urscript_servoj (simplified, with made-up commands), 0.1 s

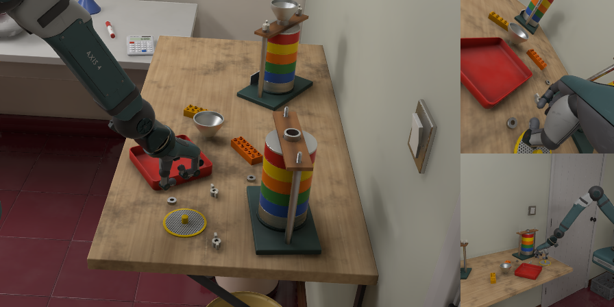R joints -50 34 116 -7 0, 398 425 54, 0 0 -100, 64 76 0, 11, tips 17 28 105, 18 65 106, 6 43 70. Torso joints 665. Base. Camera 654 -562 815, -13 82 -55, 98 19 5
servoj([-0.8702, 0.5875, 2.0290, -0.1214, 0.0002])
rq_move(225)
set_thumb([0.017, 0.028, 0.105])
set_index([0.018, 0.065, 0.106])
set_middle([0.006, 0.043, 0.070])
set_torso([0.665])
set_base([0.000, 0.000, 0.0000])

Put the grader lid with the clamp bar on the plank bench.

servoj([-0.8277, 0.5241, 1.9525, 0.0181, 0.0027])
rq_move(198)
set_thumb([0.016, 0.020, 0.106])
set_index([0.016, 0.073, 0.107])
set_middle([0.006, 0.043, 0.074])
set_base([0.000, 0.000, 0.0001])
